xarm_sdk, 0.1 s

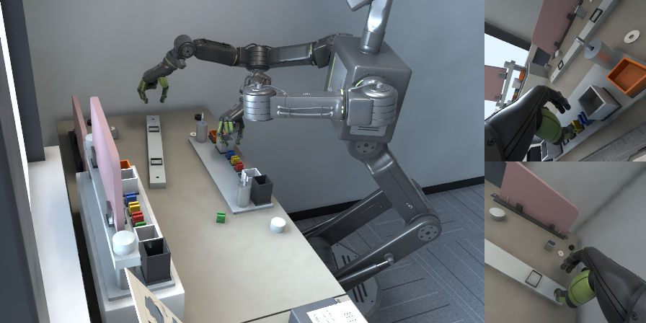R 687 -223 129, 1 1 -100, 99 15 1, 41, tips 15 19 124, 23 75 126, 7 75 125, -10 40 66, -22 39 59. L 404 -39 79, -12 37 -92, -94 -33 -1, 30, tips 15 -24 124, 24 -69 125, 6 -70 125, -10 -41 61, -22 -40 55. Base. Camera 508 1351 879, -9 -84 -53, -99 4 10
right.set_servo_cartesian([686.7, -222.6, 129.1, 179.7, -0.2, 98.4])
right.set_gripper_position(360)
right.move_thumb(15.3, 18.9, 124.2)
right.move_index(23.4, 74.5, 125.5)
right.move_middle(6.6, 74.6, 125.5)
right.move_ring(-9.8, 40.1, 65.6)
right.move_little(-21.5, 39.4, 59.4)
left.set_servo_cartesian([404.5, -38.6, 79.4, -179.2, 22.7, -70.3])
left.set_gripper_position(263)
left.move_thumb(14.7, -24.5, 123.9)
left.move_index(23.6, -68.9, 125.3)
left.move_middle(6.3, -69.5, 125.4)
left.move_ring(-10.2, -41.4, 60.7)
left.move_little(-21.8, -39.8, 54.9)
base.move(0.0, 0.0, 0.0)

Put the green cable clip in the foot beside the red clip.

right.set_servo_cartesian([686.6, -222.4, 129.1, 179.7, -0.3, 98.4])
right.set_gripper_position(361)
right.move_thumb(15.4, 18.8, 124.2)
right.move_ring(-9.9, 40.0, 65.8)
right.move_little(-21.1, 39.5, 59.5)
left.set_servo_cartesian([409.4, -2.3, 112.2, -179.9, 20.3, -73.3])
left.set_gripper_position(301)
left.move_thumb(14.7, -22.3, 123.9)
left.move_index(23.6, -71.0, 125.3)
left.move_middle(6.3, -71.5, 125.4)
left.move_ring(-10.2, -39.2, 64.4)
left.move_little(-20.6, -38.7, 58.7)
base.move(0.2, 0.0, 0.0)
